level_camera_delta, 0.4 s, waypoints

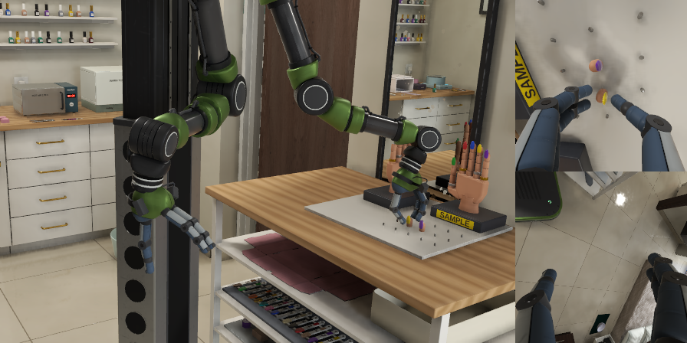R -140 495 1143, 46 87 -19, 80 -50 -33, 126, tips 0 -75 146, 12 74 147, -12 74 147. L 467 598 1723, 19 98 7, -91 21 -35, 27, tips 0 23 145, 12 -21 147, -12 -22 147. Base. Camera 637, 1 27 96, 100 -4 0

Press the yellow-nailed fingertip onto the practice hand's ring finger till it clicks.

R500500500 L499509499500500500484t500492500i500510500m500508500 B500500500
